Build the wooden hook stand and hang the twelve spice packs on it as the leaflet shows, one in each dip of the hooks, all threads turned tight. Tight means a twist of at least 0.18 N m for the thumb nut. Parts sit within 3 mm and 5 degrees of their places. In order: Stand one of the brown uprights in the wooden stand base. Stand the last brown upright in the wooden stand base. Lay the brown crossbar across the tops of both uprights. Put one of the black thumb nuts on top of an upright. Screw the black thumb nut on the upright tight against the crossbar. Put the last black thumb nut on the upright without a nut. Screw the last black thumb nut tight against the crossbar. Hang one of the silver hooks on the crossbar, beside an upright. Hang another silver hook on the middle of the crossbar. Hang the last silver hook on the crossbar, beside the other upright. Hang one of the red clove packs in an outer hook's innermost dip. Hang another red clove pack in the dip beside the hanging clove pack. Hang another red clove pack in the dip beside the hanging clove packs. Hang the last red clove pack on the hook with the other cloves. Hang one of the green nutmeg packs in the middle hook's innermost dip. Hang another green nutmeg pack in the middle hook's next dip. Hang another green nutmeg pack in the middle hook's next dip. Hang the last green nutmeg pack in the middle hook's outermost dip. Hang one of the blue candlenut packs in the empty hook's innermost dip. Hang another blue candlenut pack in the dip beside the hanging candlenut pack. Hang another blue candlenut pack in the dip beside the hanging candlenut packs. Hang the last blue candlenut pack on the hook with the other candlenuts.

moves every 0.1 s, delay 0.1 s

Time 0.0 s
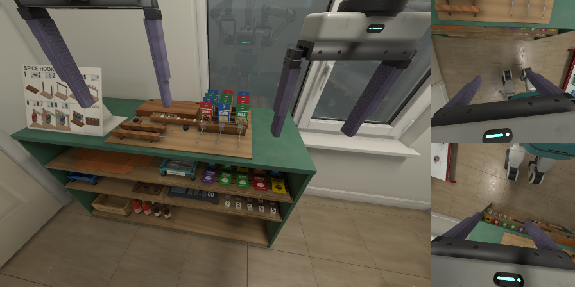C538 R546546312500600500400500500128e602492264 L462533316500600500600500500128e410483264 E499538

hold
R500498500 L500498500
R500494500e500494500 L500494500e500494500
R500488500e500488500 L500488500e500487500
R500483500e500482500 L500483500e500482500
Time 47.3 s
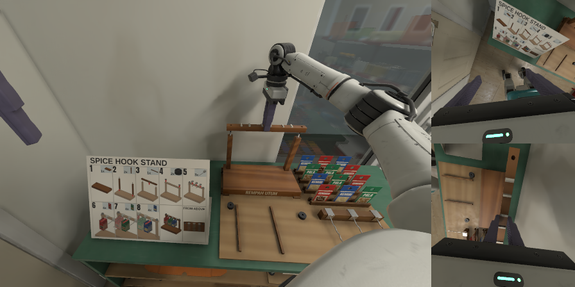C536 R553586390500600500506500600021e586539326 L424533286500600500587500549128e405484216 E470536

R500517500
R500513501500500501500
R500507500
hold
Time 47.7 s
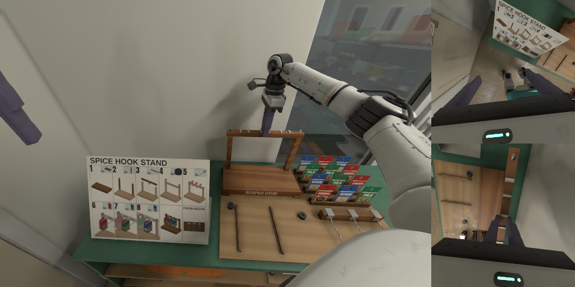C536 R553593390500600500506500600021e587542325 L424533286500600500587500549128e405484216 E470536

hold
hold
R500502500500500500519
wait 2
R500502501
hold
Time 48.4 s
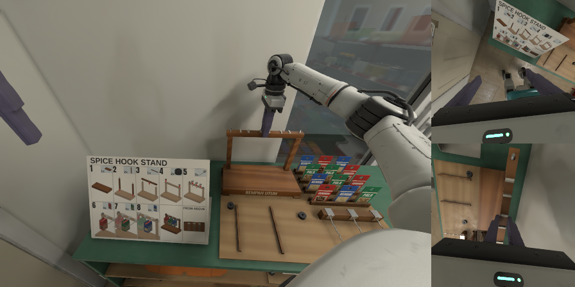C536 R553593390500600500506500600032e587542325 L424533286500600500587500549128e405484216 E470536

hold
hold
hold
R500493500
R500486500
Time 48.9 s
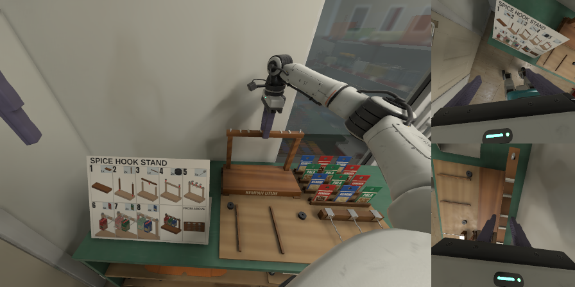C536 R553593390500600500506500600040e587543325 L424533286500600500587500549128e405484216 E470536

R499476498
R497471495
R491479486500501502500
R484492476500501503500
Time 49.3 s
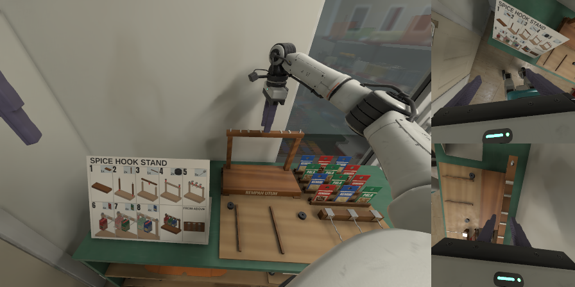C536 R553585389500600500506500600040e586539325 L424533286500600500587500549128e405484216 E470536

R478503467500501505500
R473510460500501506500
R472518458500501507500
R473526460499502507500
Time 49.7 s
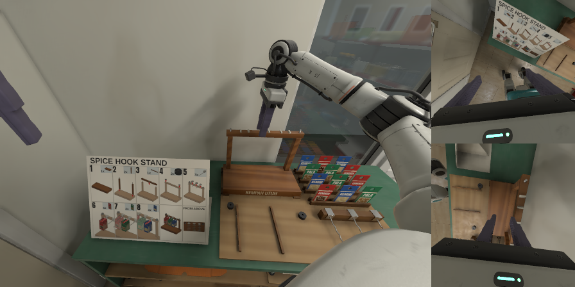C536 R543584376493600502508499600040e594542321 L424533286500600500587500549128e405484216 E470536

R477535466499502507500
R480542472499501507500
R483546475500501507500
R484547477500501507500
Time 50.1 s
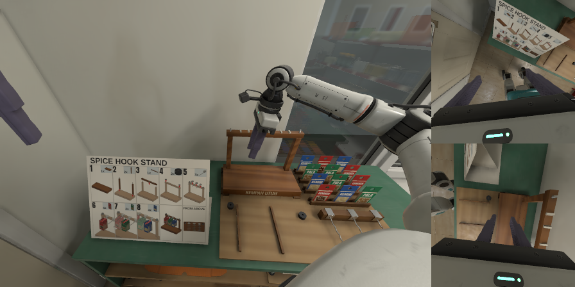C536 R533598361484599503510499600040e603547315 L424533286500600500587500549128e405484216 E470536

R485547478500501507500e512505489
R485547478500502507500
R485547478500502507500
R485546479500501507500
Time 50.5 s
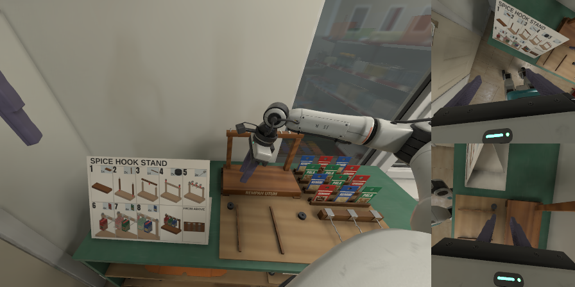C536 R526619351475597504512499599040e608550311 L424533286500600500587500549128e404484216 E470536

R486542483501501506500
R487538487501501504500
R490528493
R494517498500500501500
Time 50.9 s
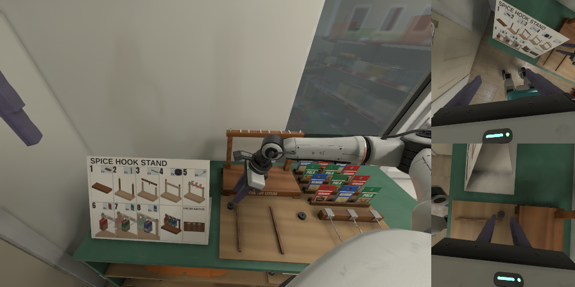C536 R519638343467594505514500599040e608555310 L424534286500600500587500549128e404484216 E470536

R498508499
hold
hold
R500500501
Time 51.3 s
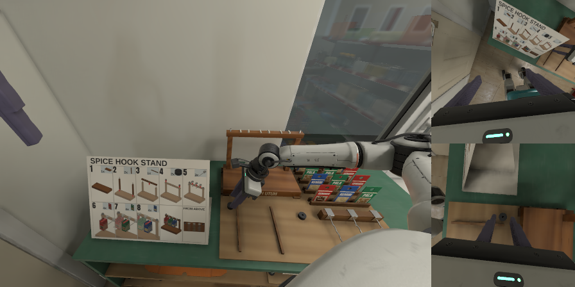C536 R518643343466594505514500599040e606557311 L424534286500600500587500549128e404484216 E470536

hold
hold
hold
R499503500500499500500
R498508500500498500500
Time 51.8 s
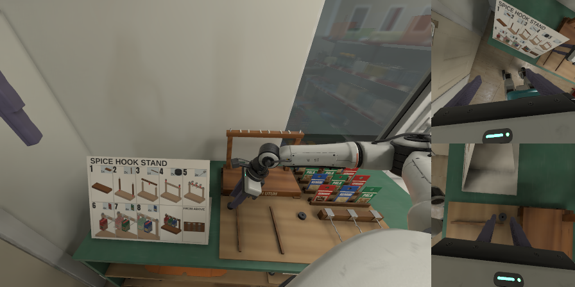C536 R518643343466594505514500599040e606557311 L424534286500600500587500549128e404484216 E470536

R496514500500498500500
R495517501
R495514501
R497509500
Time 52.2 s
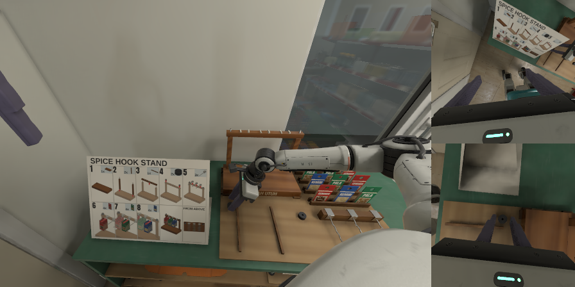C536 R516649343466594504512500599040e604560312 L424534286500600500587500549128e404484216 E470536

R499504500
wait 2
R500500500500500500475
R500501500
hold
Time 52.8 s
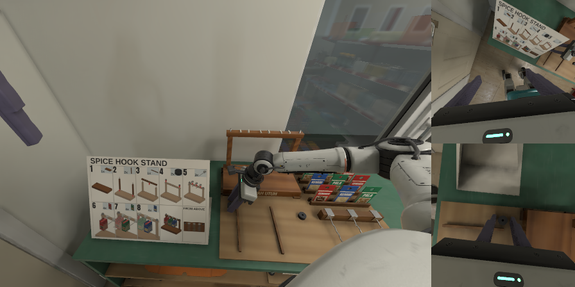C536 R515651343466594504512500599040e603561313 L424534286500600500587500549128e404484216 E470536

hold
hold
hold
hold
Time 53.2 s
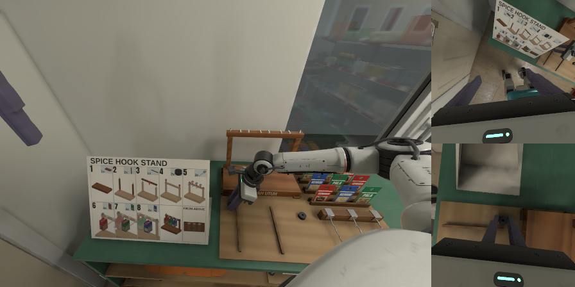C536 R515651343466594504512500599026e603561313 L424534286500600500587500549128e404484216 E470536

hold
R500493500
R500485500
R499471501
R499459503e506484499
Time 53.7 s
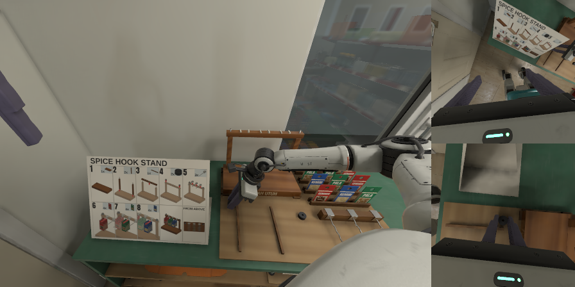C536 R515646343466594504512500599026e604560312 L424534286500600500587500549128e404484216 E470536

R499451506499499500500
R498448509
R496448514
R495449519
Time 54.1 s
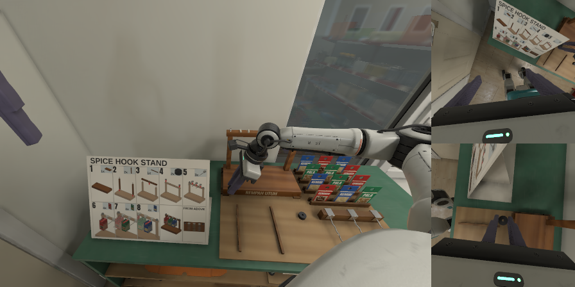C536 R515627346466594504511500599026e606553312 L424533286500600500587500549128e405484216 E470536

R494451523500499499500
R493453527
R492455530500499500500
R492457532500498500500e477489516
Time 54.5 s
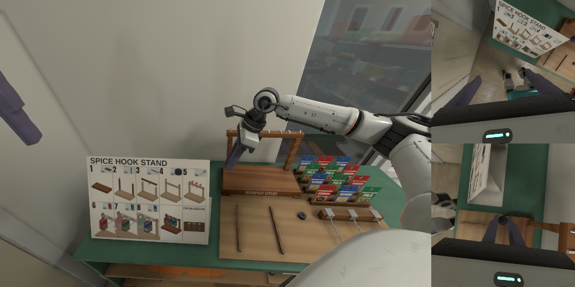C536 R512605356466594503510500599026e600550317 L424533286500600500587500549128e405484216 E470536

R491461536e473487517
R490467541501499500500
R488476547
R488484550501499500500
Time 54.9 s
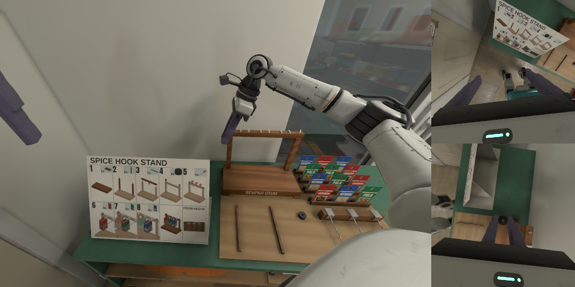C536 R509587371466594502507501600026e588545325 L424533286500600500587500549128e405484216 E470536

R490490544
R494494535
R503497522
R509500510
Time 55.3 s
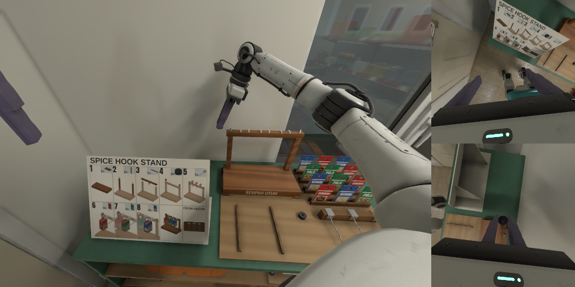C536 R505582390465594501506501600026e570540331 L424533286500600500587500549128e405484216 E470536

R508501504501500500500
hold
hold
hold
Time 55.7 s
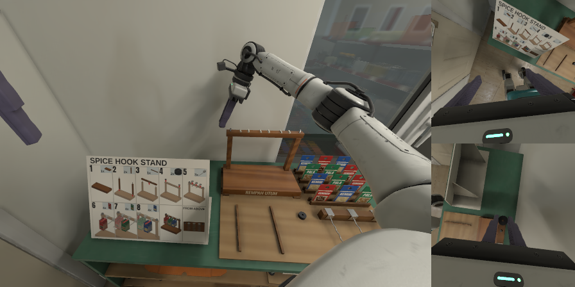C536 R507582392465594502506500600026e569540331 L424533286500600500587500549128e404484216 E470536

hold
hold
hold
R505500500
R511500500
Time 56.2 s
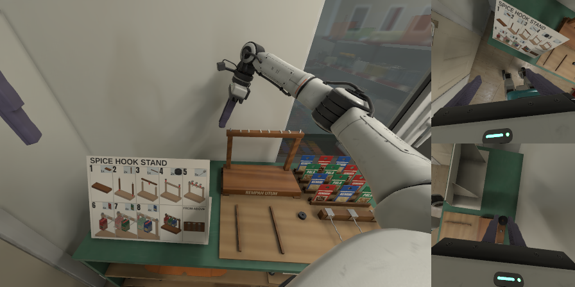C536 R507582392466594502506500600026e570540331 L424533286500600500587500549128e405484216 E470536

R516501499
R519501499
R516502499
R510504499
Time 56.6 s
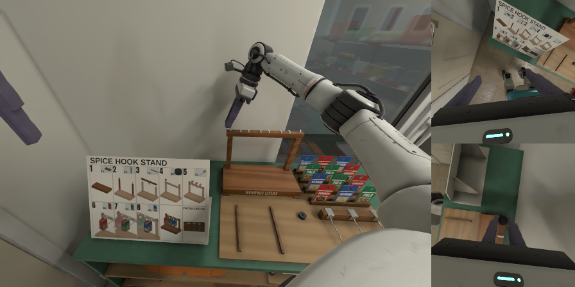C536 R514582392465594502506500600026e575540330 L424533286500600500587500549128e405484216 E470536

R504506500
R501507500
R500508500
R500508500
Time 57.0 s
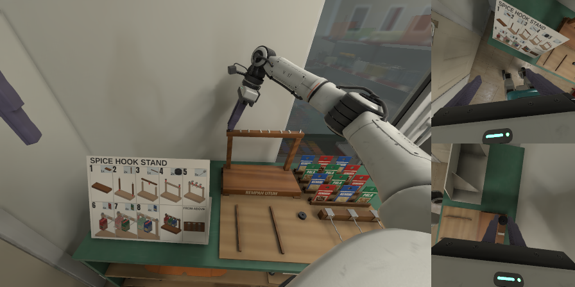C536 R516585392466594502506500600026e577542329 L424533286500600500587500549128e405484216 E470536

R500505500
R500502500
hold
hold
R500501500500500500510
R500501500500500500509
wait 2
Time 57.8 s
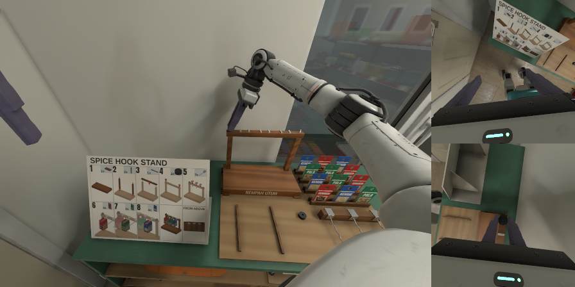C536 R516586392466594502506500600026e577543329 L424533286500600500587500549128e405484216 E470536

hold
hold
R500500500500500499500
R500500500500500498500
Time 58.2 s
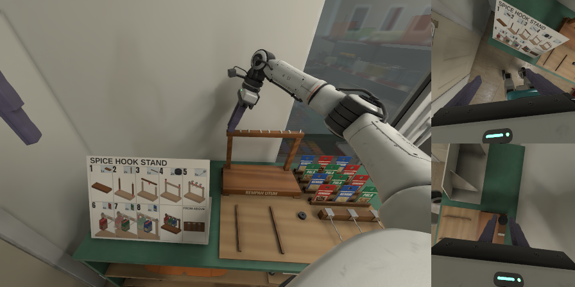C536 R516587392466594502506500600035e577543329 L424533286500600500587500549128e405484216 E470536

R500500500500500495500
R501501500500500491500
R501501500500500488500
R501501500499500486500
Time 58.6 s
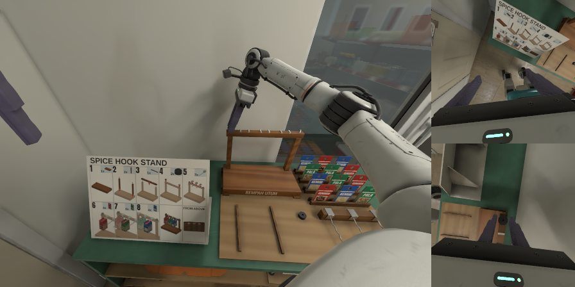C536 R516587392475597502506500600035e574541330 L424533286500600500587500549128e405484216 E470536

R501501500499500485500
R501500500500500487500
R501500500500500490480
R501500501500500493500
